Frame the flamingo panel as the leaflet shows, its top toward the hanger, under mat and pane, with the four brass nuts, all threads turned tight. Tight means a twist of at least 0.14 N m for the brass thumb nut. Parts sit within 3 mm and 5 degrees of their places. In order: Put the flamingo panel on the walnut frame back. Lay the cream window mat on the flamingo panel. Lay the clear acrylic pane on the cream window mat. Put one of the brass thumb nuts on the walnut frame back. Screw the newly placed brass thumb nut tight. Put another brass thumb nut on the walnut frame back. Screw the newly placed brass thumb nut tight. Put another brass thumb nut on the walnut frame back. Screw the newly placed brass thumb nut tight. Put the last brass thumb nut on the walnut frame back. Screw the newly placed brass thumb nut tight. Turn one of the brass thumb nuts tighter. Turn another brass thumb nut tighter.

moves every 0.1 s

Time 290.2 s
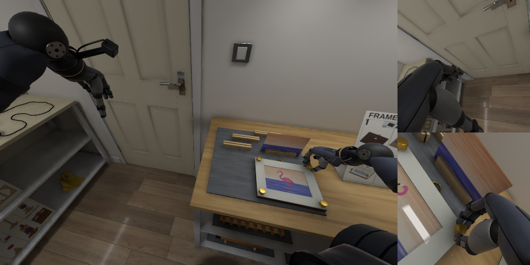C542 R621635347500600499485501599013t515532624i524560625m505559625r490541557l478541551e630583244 L426561354500600500529500404096t515512623i521394624m504394625r487393622l472396602e386549276

R500499500500542500500r500501499
R500499500500543500500
R500500500500547500500
R500500501500550500500
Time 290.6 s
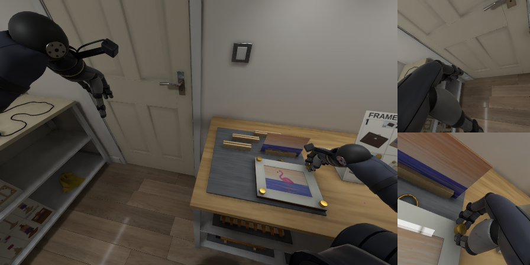C542 R621635347499600500548501588013t514532624i524560625m505559625r490542556l478541551e628588246 L426561354500600500529500404096t515512623i521394624m504394625r487393622l472396602e386549276

R500499501500551499500
R500499501499551499500
R501499501499551500500
R501499500499547500500
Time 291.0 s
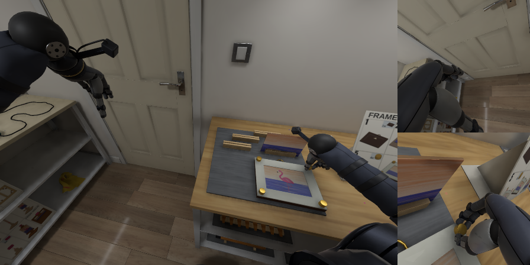C542 R621635347499600501595500531013t514532624i523560625m505559625r490542556l478541551e626591263 L426561354500600500529500404096t515512623i521394624m504394625r487393622l472396602e386549276

R500499500499528499500
R500499500499510500500e498499510
hold
R501499499
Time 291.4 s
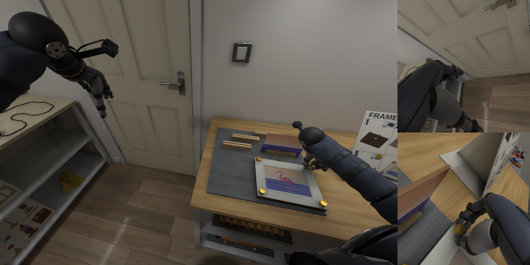C542 R621635347500600501600500506013t514532624i523560625m505559625r490542556l478541551e624592269 L426561354500600500529500404096t515512623i521394624m504394625r487393622l472396602e386549276

hold
hold
Re495510498
Re485526497
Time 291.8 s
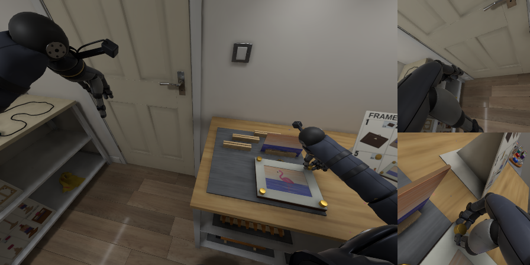C542 R621635347500600500600500506013t514532624i523560625m505559625r490542556l478541551e623594269 L426561354500600500529500404096t515512623i521394624m504394625r487393622l472396602e386549276

Re478535498
Re475535499
Re473533501
Re470531503
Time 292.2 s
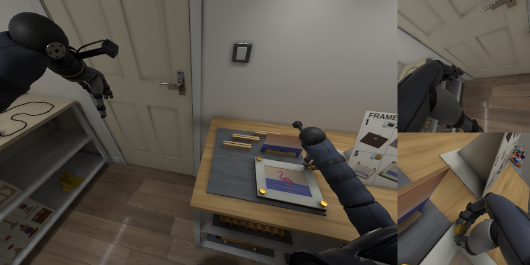C542 R621635347499600500600501506013t514532624i523560625m505559625r490542556l478541551e612608269 L426561354500600500529500404096t515512623i521394624m504394625r487393622l472396602e386549276

Re469529505
Re467526506
Re466524508
Re475516506
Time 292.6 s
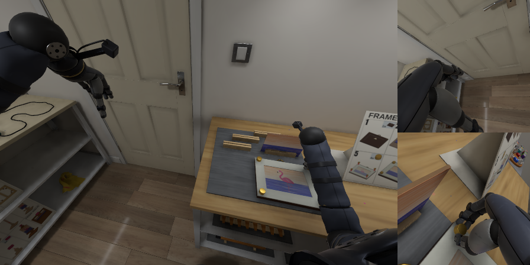C542 R621635347499600500600501506013t514532624i523560625m505559625r490542556l478541551e598620272 L426561354500600500529500404096t515512623i521394624m504394625r487393622l472396602e386549276

hold
hold
R500499499500498500500t502511497i499494498m501496498
R500498500500495500500t501504499i500498499m500499499
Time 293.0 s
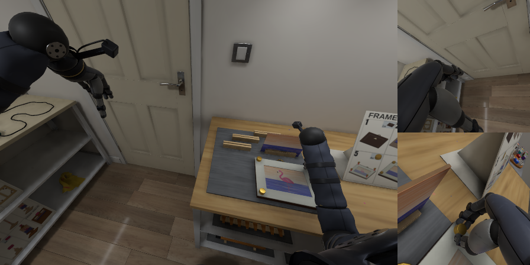C542 R621635347500600500600500508013t515531624i524560625m506559625r490542556l478541551e596622272 L426561354500600500529500404096t515512623i521394624m504394625r487393622l472396602e385549276

R499498500500486500500t500499500i500501500m500501500
R499499500500475500500t499498500i500502500m499502500
R500499499500463500500t499497500i499503500m500503500
R500499499500454500500t499496500i500503500m500504500
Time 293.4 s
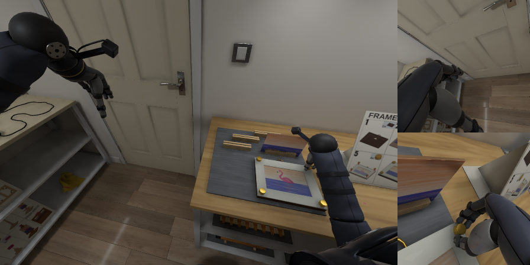C542 R621635347500600499587500549019t514528624i523563625m505562625r490542556l478541551e600621263 L426561354500600500529500404096t515512623i521394624m504394625r487393622l472396602e386549276

R499500500501451500500t500494500i500507500m500508500r500498503l501498502
R499500500501450501500t501496500m501507500r500498506l500498505
R500500499500449501500r500500505l500498505
R501500499500449500500r500500503l500500502
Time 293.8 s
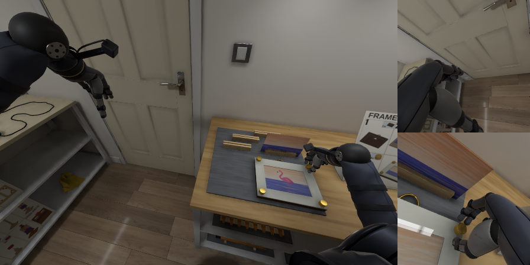C542 R621635347500600499530501596031t515524624i524570625m506570625r490541562l478539556e609615250 L426561354500600500529500404096t515512623i521394624m504394625r487393622l472396602e386549276

R501500500501450501500r500500502l501500502
R500500500501450501500r500500502
R500500500500450501500r500500502
R500500500500450501500r500500502l500500502
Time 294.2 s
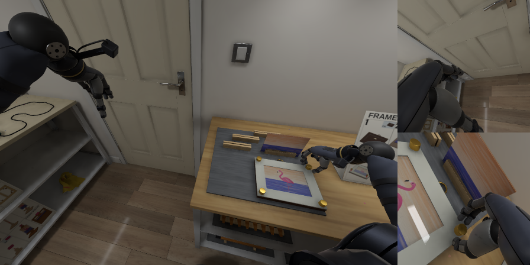C542 R621635347501600499457501590031t515524624i524570625m506570625r490541564l479539557e619604250 L426561354500600500529500404096t515512623i521394624m504394625r487393622l472396602e385549276

R500500500500450501500r500500502e513480531
R500500500500449501500l500500502
R500500500500449501500
R501500500500450500500
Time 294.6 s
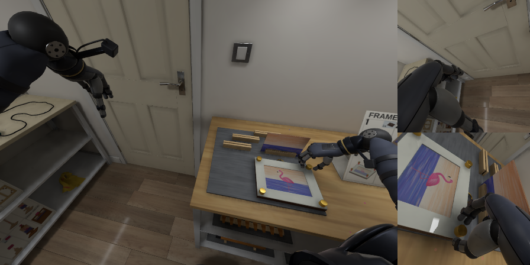C542 R621635347500600500407500536031t515524624i524570625m506570625r490541566l479539560e624594265 L426561354500600500529500404096t515512623i521394624m504394625r487393622l472396602e385549276

R501499500500451500500
R501499500500454500500
R501499500500470500500
R500499499
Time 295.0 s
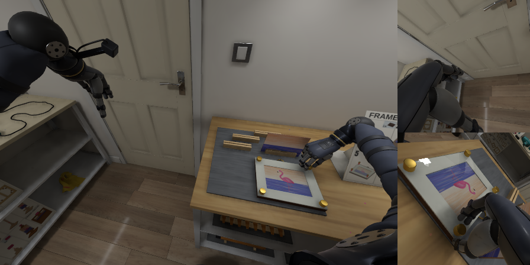C542 R621634347500600500402500482031t515524624i524570625m506570625r490541566l479539560e623585281 L426561353500600500529500404096t515512623i521394624m504394625r487393622l472396602e386549276

hold
R500500499500500500500
hold
hold
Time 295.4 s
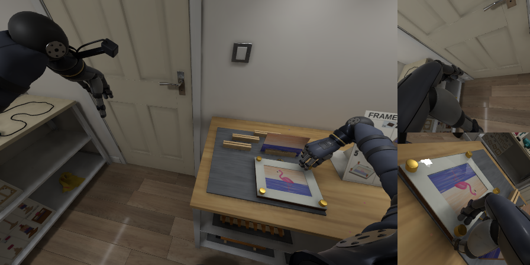C542 R621634347500600500402500482031t515524624i524570625m506570625r490541566l479539560e623585281 L426561354500600500529500404096t515512623i521394624m504394625r487393622l472396602e386549276

Rt500503500i500496500m500497500
R500501501t500504500i500495500m500495500e501496501
R500501501500501500500t500504500i500495500m500495500e502494500
Rt500504500i500494500m500495500e502495499
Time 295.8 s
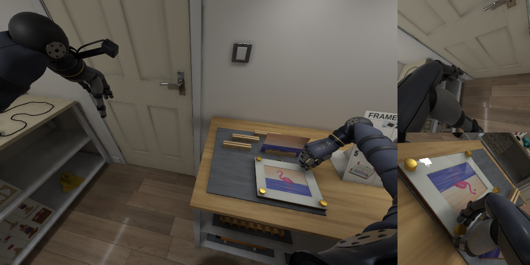C542 R621635347500600499401500483022t515528624i524564626m506565625r490541566l479539560e623584282 L426561354500600500529500404096t515512623i521394624m504394625r487393622l472396602e386549276

R501500501500501500500t500504500i500494500m500495500
R501500501500501500500t500504500i500494500m500495500
R500500500500502500500t500504500i500499500m500498500
R500500500500504500500t500501500i499497499
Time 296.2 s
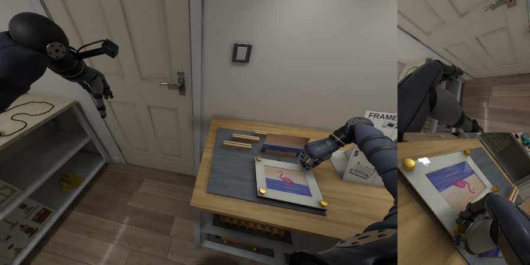C542 R621635347500600499401500485016t515530625i524561626m506561626r490541566l479539560e623584281 L426561354500600500529500404096t515512623i521394624m504394625r487393622l472396602e386549276

R501500500500512500500t500506498i499494498m500497498r500500499l500500499
R500500500501521500500t501512496i499492497m500494497r500500497l501500497e506506480
R500500500501532500500t501513496i498491497m500494497
R500500500500541500500t502513496i498491497m499493498r500500497l501501497
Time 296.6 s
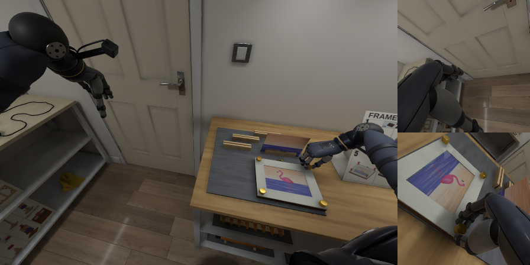C542 R621635347500600500403500523013t515532624i524560625m507560625r490541563l479539557e625586273 L426561354500600500529500404096t515512623i521394624m504394625r487393622l472396602e385549276

R500500500500547500500m499494498r500500497l501500497
R500499500500550500500l500500498
R501499500500551500500r500500497l500500498
R500499500500551500500e490522465
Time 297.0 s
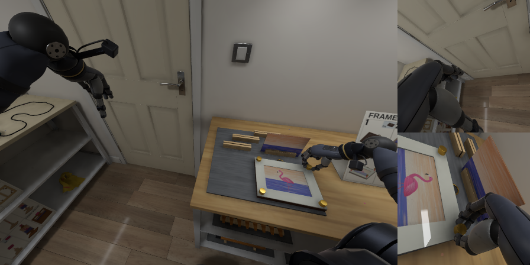C542 R621635347500600499444500583013t515532624i524560625m506559625r490540560l479540554e624595255 L426561354500600500529500404096t515512623i521394624m504394625r487393622l472396602e386549276

R500499500500551500500r500501497l500501498
R500500500500551500500
R500499500500551500500e487518490
R500499500500551500500t502514496r499501498l500501499
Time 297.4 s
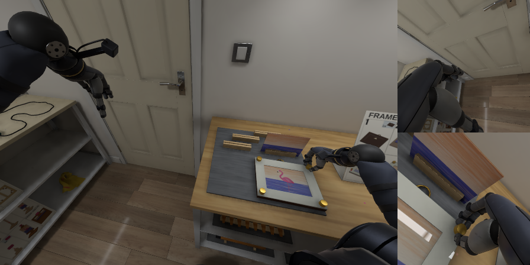C542 R621635347499600500516500599013t515532624i524560625m506559625r490541557l479540552e619603245 L426561354500600500529500404096t515512623i521394624m504394625r487393622l472396602e386549276

R500499501500551499500
R500499501500551499500
R500499501499551500500e488512531
R500499501499551500500
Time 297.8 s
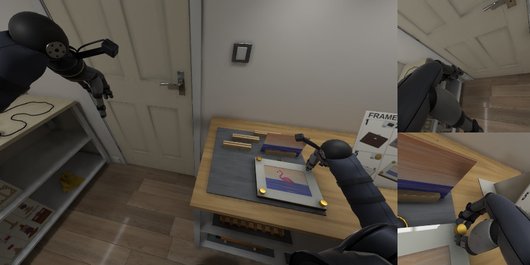C542 R621635347499600501579500561013t514531624i524559625m506559625r490542556l478541552e613611253 L426561354500600500529500404096t515512623i521394624m504394625r487393622l472396602e386549276

R500499501499551499500e485509544
R500499500499550500500
R500499500499535500500
hold
